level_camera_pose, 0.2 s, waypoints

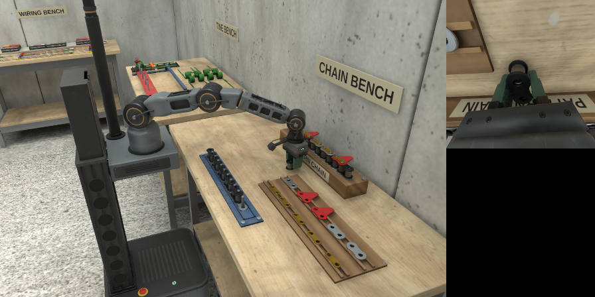R 260 737 1226, 1 100 1, -44 0 90, 33. Base. Camera 770, -2 47 88, 100 4 0
R565684556501600501456500590033 B500500500

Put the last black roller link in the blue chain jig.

R560669550501600501439500579022 B501500500
